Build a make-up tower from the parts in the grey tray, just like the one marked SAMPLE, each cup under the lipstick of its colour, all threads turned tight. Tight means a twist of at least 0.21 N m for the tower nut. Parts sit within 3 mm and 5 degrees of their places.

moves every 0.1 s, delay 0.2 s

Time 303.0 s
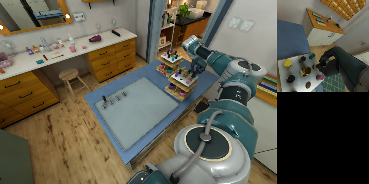C549 R604614398501600499599499486011t515534624i523557624m506563625r490543556l478542551e594558312 E461548

R493508497
R492508497
R491508497
R492508497
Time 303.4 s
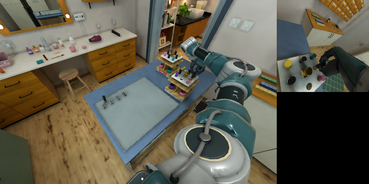C549 R604616399502600498599497485011t515534624i523557624m506563625r490543556l478542551e593559312 E461548

R492508497
R492508497
R491509497
R491509497
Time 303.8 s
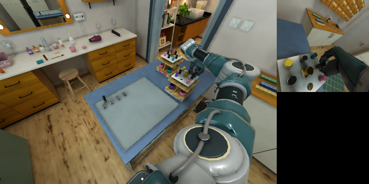C549 R604618399503600498599497485011t515534624i523557624m506563625r490543556l478542551e593559312 E461548

R491508497
R491508497
R491508497500496501500
R491508497
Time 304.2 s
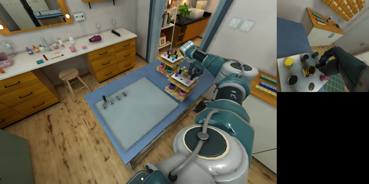C549 R604621399503600498599497485011t515534624i523557624m506563625r490543556l478542551e593560313 E461548

R491508497
R491509497
R490509497
R490508497
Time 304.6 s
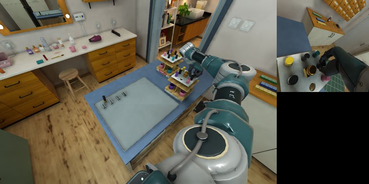C549 R604624399503600498599497486011t515534624i523557624m506563625r490543556l478542551e592561313 E461548

R490506497
Rt500512496m500490496
Rt500514495m500489495
Rt500516494i499496499m500488495
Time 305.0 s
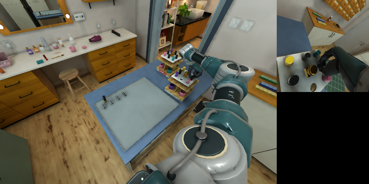C549 R604625399503600498599497486010t515535624i523557624m506563625r490543556l478542551e592561314 E461548

Rt500513496i499497499m500491496
R490503497t500504499i500499500m500497499
R490502497t500499500i500501500m499500500
Rt500498500i500501500m500501500
Rt500498500i500502500m500502500
Rt500498500i500503500m500502500
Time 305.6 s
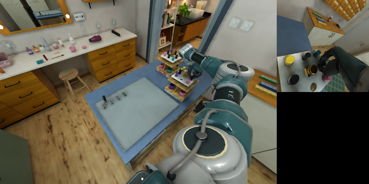C549 R604624399503600498599497486013t515533624i523557624m506564625r490543556l478542551e592561313 E461548

R491502497t500494500i500508500m500506500r500499501l500499501
Rt500493501i500509501r500499502l500500503
Ri500508501m500503500r500498506l500499504
Rt500496500r500499504l501497504
